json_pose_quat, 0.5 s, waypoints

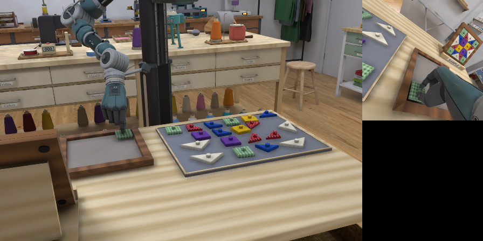R 227 -481 43, 3 1 -100, 71 -71 1, 1, tips 15 36 124, 16 58 125, 7 45 63, -10 43 56, -22 42 51. Base. Camera 1032 -1111 458, -62 70 -36, 76 66 -2
{"arm": {"position": [0.227, -0.481, 0.043], "rotation": [0.001, 0.924, 0.382, 0.013], "gripper": 0.001, "thumb": [0.015, 0.036, 0.124], "index": [0.016, 0.058, 0.125], "middle": [0.007, 0.045, 0.063], "ring": [-0.010, 0.043, 0.056], "little": [-0.022, 0.042, 0.051]}, "base": [0.000, 0.000, 0.000]}

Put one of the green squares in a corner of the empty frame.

{"arm": {"position": [0.226, -0.477, 0.038], "rotation": [0.002, 0.924, 0.382, 0.014], "gripper": 0.000, "thumb": [0.016, 0.050, 0.119], "index": [0.018, 0.045, 0.121], "ring": [-0.011, 0.043, 0.055], "little": [-0.021, 0.041, 0.051]}}
